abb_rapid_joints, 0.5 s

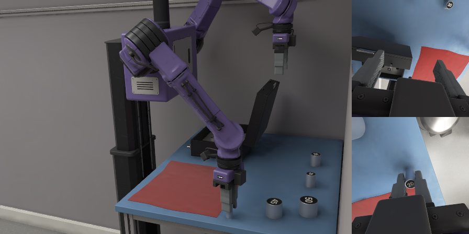R joints 129 55 5 107 91 42 -147, 410 -412 39, 0 0 -100, -26 -96 0, 19. L joints 150 -7 34 83 12 -81 60, 492 2 364, 0 0 -100, 0 -100 0, 94. Torso joints 816. Base. Camera 667 -1396 608, -37 89 -28, 93 37 -5
T_ROB_R: MoveAbsJ [129.0,55.3,4.6,107.1,91.2,42.2,-146.8], vmax, fine, tool0;
T_ROB_R: g_MoveTo 19.0;
T_ROB_L: MoveAbsJ [150.5,-7.5,33.7,83.0,12.1,-81.2,60.3], vmax, fine, tool0;
T_ROB_L: g_MoveTo 94.0;
Set_torso [816.0];
Set_base [0.0,0.0,0.0];

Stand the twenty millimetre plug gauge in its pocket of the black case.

T_ROB_R: MoveAbsJ [136.3,51.2,2.8,118.4,86.6,43.0,-131.4], vmax, fine, tool0;
T_ROB_R: g_MoveTo 0.0;
T_ROB_L: MoveAbsJ [150.4,-7.4,33.7,83.2,12.0,-80.9,60.2], vmax, fine, tool0;
Set_torso [817.0];
